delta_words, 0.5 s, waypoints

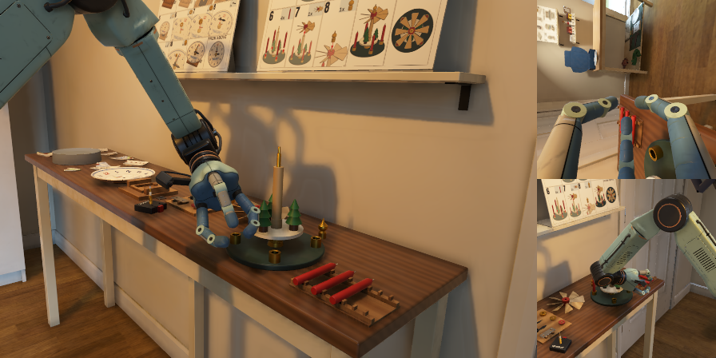R -46 217 591, 39 43 -82, 12 85 51, 29, tips 0 -23 147, 20 11 146, -19 11 146. Base. Camera 305, 1 22 98, 100 -4 0

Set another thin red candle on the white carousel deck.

R right 13 up 4 near 25 tipaway 14 cw 24 tipright 13 open 1t500500499i500500500m500500500 B500500500
